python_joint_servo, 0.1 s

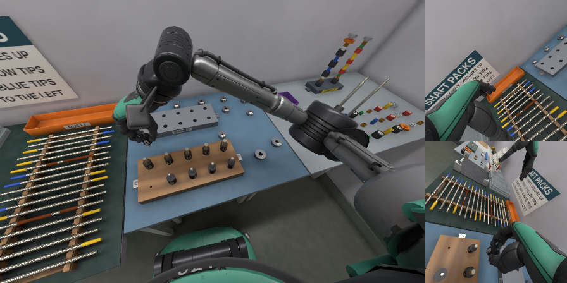R joints 76 20 -61 114 66 -79 11, 409 102 131, 1 1 -100, 32 95 1, 15, tips 15 31 124, 24 62 125, 6 62 125, -10 43 56, -22 42 51. L joints 18 66 36 127 75 -104 22, 408 386 247, 0 0 -100, -100 0 0, 96, tips 15 12 123, 21 -106 124, 4 -106 125, -13 -107 122, -28 -104 102. Torso joints 185. Camera 165 -15 420, 57 -14 -81, -18 -98 4
right.servo_j([1.326, 0.355, -1.073, 1.992, 1.153, -1.379, 0.198])
right.gripper.move(0.015)
right.move_thumb(0.015, 0.031, 0.124)
right.move_index(0.024, 0.062, 0.125)
right.move_middle(0.006, 0.062, 0.125)
right.move_ring(-0.010, 0.043, 0.056)
right.move_little(-0.022, 0.042, 0.051)
left.servo_j([0.310, 1.157, 0.621, 2.219, 1.312, -1.816, 0.390])
left.gripper.move(0.096)
left.move_thumb(0.015, 0.012, 0.123)
left.move_index(0.021, -0.106, 0.124)
left.move_middle(0.004, -0.106, 0.125)
left.move_ring(-0.013, -0.107, 0.122)
left.move_little(-0.028, -0.104, 0.102)
torso.move(0.185)

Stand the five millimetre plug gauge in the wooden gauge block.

right.servo_j([1.300, 0.351, -1.107, 2.143, 1.090, -1.415, 0.342])
right.gripper.move(0.000)
right.move_thumb(0.016, 0.041, 0.122)
right.move_index(0.023, 0.056, 0.124)
right.move_middle(0.006, 0.057, 0.123)
right.move_ring(-0.010, 0.044, 0.055)
left.servo_j([0.309, 1.157, 0.622, 2.219, 1.311, -1.816, 0.389])
